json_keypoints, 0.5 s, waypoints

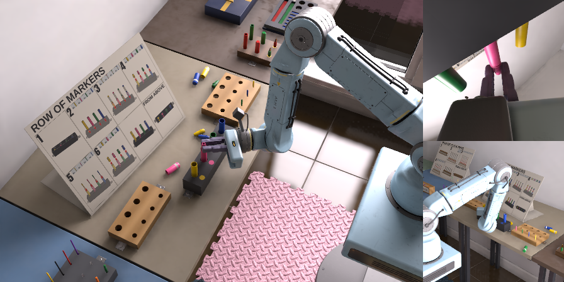R 608 114 108, 80 59 6, -60 80 0, 12. Base. Camera 219 863 1207, 27 -55 -79, -89 -45 0
{"arm": {"points": [511.7, 42.5, 100.7, 617.5, 101.1, 107.9, 598.4, 126.7, 108.0]}, "base": [0.0, 0.0, 0.000]}

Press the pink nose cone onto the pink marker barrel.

{"arm": {"points": [511.5, 42.0, 91.2, 613.7, 105.3, 97.8, 601.8, 121.4, 97.8]}, "base": [0.0, 0.1, 0.000]}
